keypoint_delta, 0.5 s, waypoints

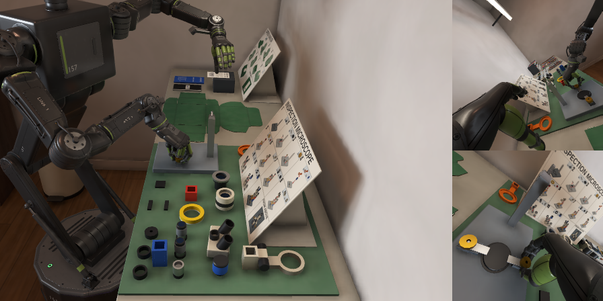R -123 721 1059, -1 100 1, 99 1 -17, 17, tips 15 31 124, 24 62 126, 6 63 125, -10 42 57, -22 41 52. L 5 503 1376, 10 87 -49, -18 50 85, 96, tips 15 12 123, 21 -106 124, 4 -106 125, -13 -107 122, -28 -104 102. Base. Camera 778, 3 54 84, 100 -6 0

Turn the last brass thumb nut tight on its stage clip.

R500499500526501513476500484t501503499i499499499m500499499r500501499l500500500 L501501500 B500500500
